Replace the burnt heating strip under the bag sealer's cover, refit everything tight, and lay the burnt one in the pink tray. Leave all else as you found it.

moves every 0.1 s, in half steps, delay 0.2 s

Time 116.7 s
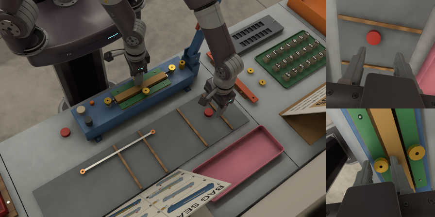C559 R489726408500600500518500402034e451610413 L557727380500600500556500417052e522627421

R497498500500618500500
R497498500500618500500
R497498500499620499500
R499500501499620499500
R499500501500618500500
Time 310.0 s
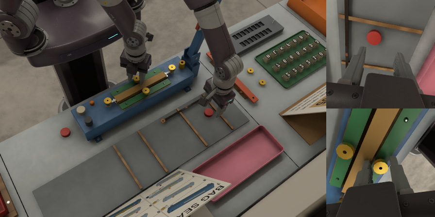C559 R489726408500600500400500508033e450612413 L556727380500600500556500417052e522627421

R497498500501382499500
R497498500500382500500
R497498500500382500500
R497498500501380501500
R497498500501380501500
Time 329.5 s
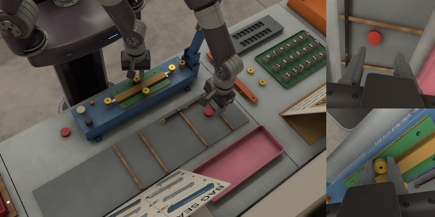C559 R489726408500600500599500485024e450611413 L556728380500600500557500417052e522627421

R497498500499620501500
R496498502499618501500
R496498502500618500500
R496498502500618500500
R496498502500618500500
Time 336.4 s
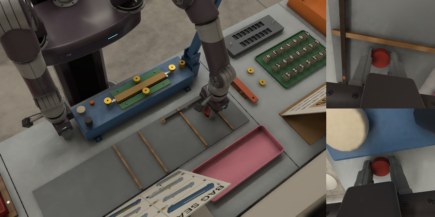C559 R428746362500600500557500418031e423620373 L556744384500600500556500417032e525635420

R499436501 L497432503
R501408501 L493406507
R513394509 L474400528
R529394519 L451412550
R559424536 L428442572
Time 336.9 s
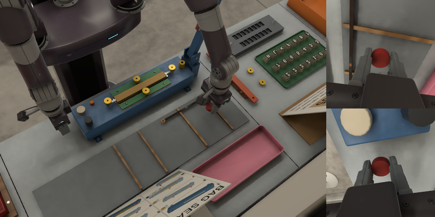C559 R429730362500600499557500418031e418605386 L555728385500600499556499417032e520621425

R590460553 L414472587
R606486560501502499500 L410488591
R608496562 L410492591
R600504560 L413496588501500501500
R588510555 L421502582
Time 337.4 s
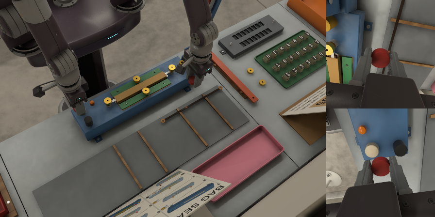C559 R449716373499600499556500417031e425600399 L535718406501600499556499417032e506604440

R555518535 L448514553
R525524515 L475522524
R509518503501500499500 L490516507
hold
hold
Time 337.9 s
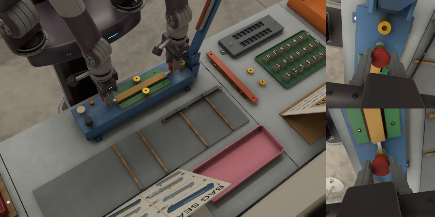C559 R465721383500600500556500417031e435604400 L521721421500600500556500417032e502601445

hold
hold
R499502501 L500502500
R499506501 L499506499
R500506500 L497508500
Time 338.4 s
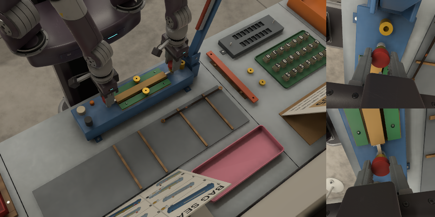C559 R466721383500600500557500418031e435604400 L521721421500600500556500417032e502601444

R499504501 L499506501
R499506501 L499504501
R499506501 L499504501
hold
hold
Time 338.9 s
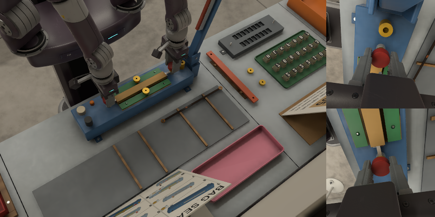C559 R466723383500600500557500418031e436605399 L521723421500600500556500417032e503603443

hold
R499506501 L499506501
R499512501 L499512501
R499514501 L497514500
R497514500 L497514500
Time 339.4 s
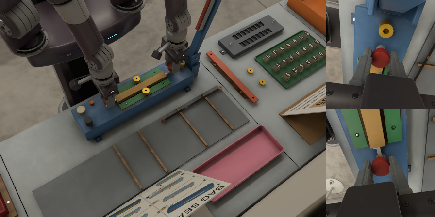C559 R466725383500600500557500418031e437606399 L521725421500600500556500417032e504604442

R497518500 L499518501
R497520500 L499520501
R497518500
R499514501 L499516501
R499508501 L499508501
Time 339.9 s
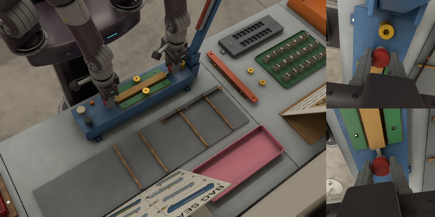C559 R466725383500600500557500418031e438607398 L521725421500600499556499417032e504604442

R499502501 L499502501
R499500501 L499500501
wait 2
R499498501 L497498500
hold
R499496501
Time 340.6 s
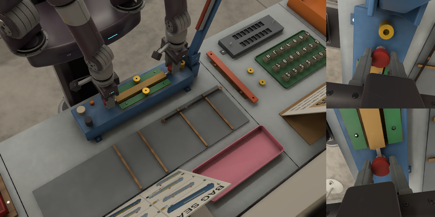C559 R466725383500600500557500418031e437606399 L521725421500600500556500417032e504604442

hold
L499496501
hold
R499496501500502500516 L499496501500500500516
hold
R499496501500500500500
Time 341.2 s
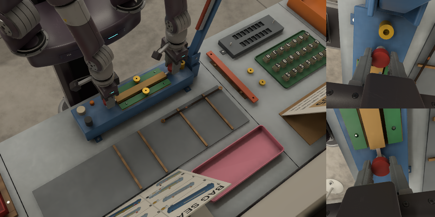C559 R466725383500600500556500417031e437606399 L521725421500600500556500417032e504604442

L497500500
R497498500 L497498500
R497482500 L499480501
R497460500 L503462497
R493442499 L517458475
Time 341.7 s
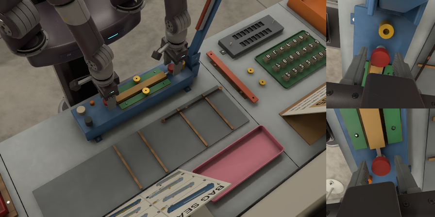C559 R466724383500600500556500417047e436605399 L521724421500600500556500417048e503603443

R484432494500500500512 L535466451500500500488
R467430477 L551490430
R449436464 L561516420
R440446458 L562532418
R439456460 L557540424
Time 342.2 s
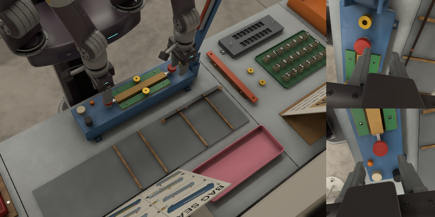C559 R461708379501600500556499417059e422596404 L530717409500600500556500417036e506605438

R448468468 L542538446
R464478477 L526532466
R480488489 L512518484
hold
hold
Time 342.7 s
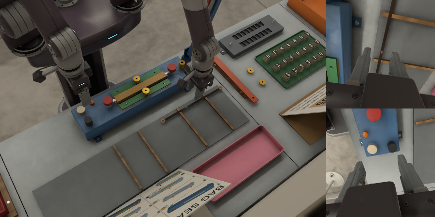C559 R448698371501600500556500417059e413592406 L541727393499600500556501417036e514616428

hold
hold
L501532501501502499479
L501562501
R499500501 L501570501500500500500
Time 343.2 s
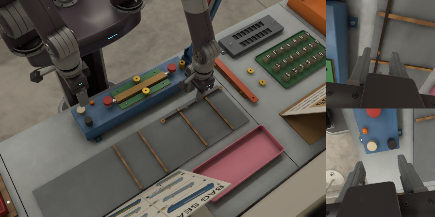C559 R448698371500600500556500417059e413592406 L541728393500600500556500417036e515618427

L500560503
L497538503
L497516503
L499504501
L499500501500500500492
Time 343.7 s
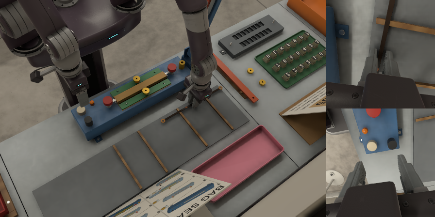C559 R448698371500600500556500417059e413592406 L542743393500600500556500417015e519627422

hold
hold
hold
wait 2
L500484500
L501468499499500499500
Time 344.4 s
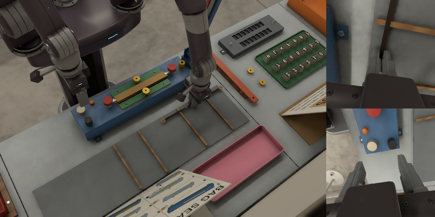C559 R448698371500600500556500417059e413592406 L542743393500600500556500417006e519627422

L508448486494500495500
L520438467490500493500
L542456438488500492500
L562482410488500492500
L570496395487500491500
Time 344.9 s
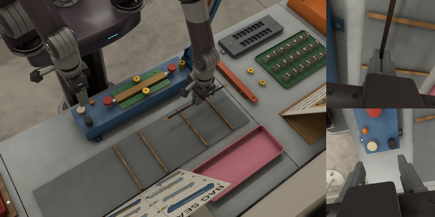C559 R448698371500600500556500417059e413592406 L547731386505600494556492417006e517621424

L570500393487500491500
L568500394485500489500
L568498397484500491500
L567500398484500491500
L563502406485500489500
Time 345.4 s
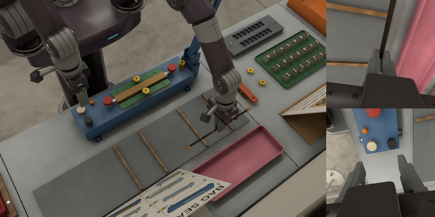C559 R448698371500600500556500417059e413592406 L565731357512598483555479419006e523638414

L547508429485500489500
L529512456485500489500
L513506480
L503500494496500496500
hold
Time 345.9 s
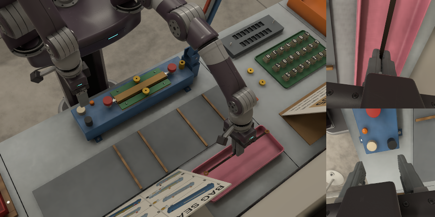C559 R448698371500600500556500417059e413592406 L576733341519594473553467422006e526656409

L499500501
L500502500
L497522500
L494540500497500500500
L494540500
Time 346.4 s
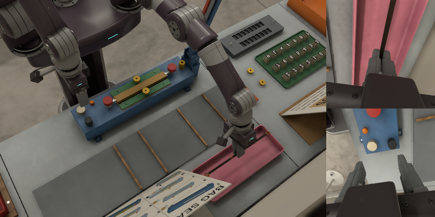C559 R448698371500600500556500417059e413592406 L576735340519594472553466422006e526658409

L497532500
L499518501
L497510503
L499502501
hold
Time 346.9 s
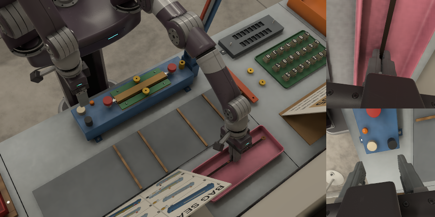C559 R448698371500600500556500417059e413592406 L575743340519594471553465423006e526663409

hold
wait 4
L499496501500500500507
hold
hold
hold
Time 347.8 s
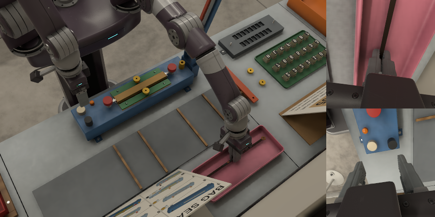C559 R448698371500600500556500417059e413592406 L575743340519594471553465423013e526663409

L499494501
L499474501
L496448504503500500500
L489422515507500504500
L480408528512500508500
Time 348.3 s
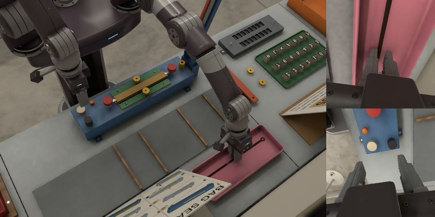C559 R448698371500600500556500417059e413592406 L575739340519594471553465422013e526659409

L462406550515500511500
L443416570516500512540
L430432585516500512540
L423446595517500511540
L420452598519500512511
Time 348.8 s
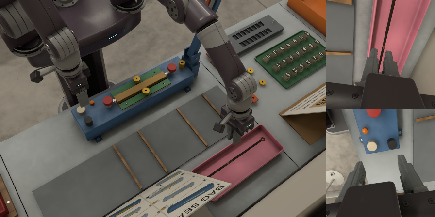C559 R448698371500600500556500417059e413592406 L566718352512598482555478419034e521631415

L423456592517500513500
L439466574517500513500
L455476554516500512500
L476486529512500508500
hold
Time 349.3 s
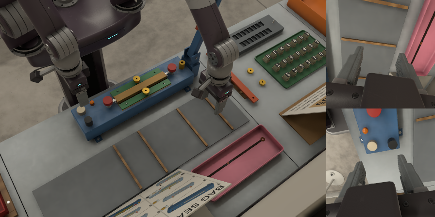C559 R448698371500600500556500417059e413593406 L548707374503600496556495417061e512613425

hold
hold
hold
hold
hold
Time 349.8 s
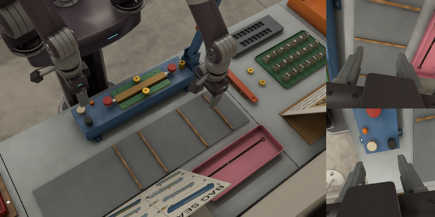C559 R448698371500600500556500417059e413592406 L546706377500600500556500417061e512613425

hold
hold
hold
hold
hold
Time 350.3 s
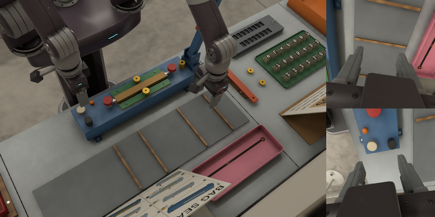C559 R448698371500600500556500417059e413592406 L546706377500600500556500417061e512613425

hold
hold
hold
hold
hold
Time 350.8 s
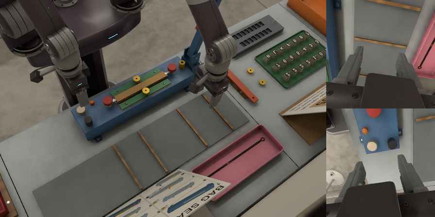C559 R448698371500600500556500417059e413592406 L546706377500600500556500417061e512613425

done
